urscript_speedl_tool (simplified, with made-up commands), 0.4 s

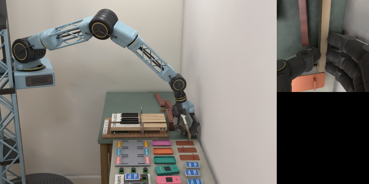R 266 805 1724, 25 97 0, 97 -25 2, 8, tips 0 -16 174, 30 16 177, 0 16 177, -30 16 177. Camera 833, 0 32 95, 100 0 0

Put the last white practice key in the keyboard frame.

speedl(in_tool([0.000, -0.012, -0.004, 0.00, 0.00, 0.00]), a=5)
rq_move(255)
set_thumb([0.000, 0.003, -0.001])
set_index([0.000, -0.003, -0.001])
set_middle([0.000, -0.004, -0.001])
set_ring([0.000, -0.004, -0.001])
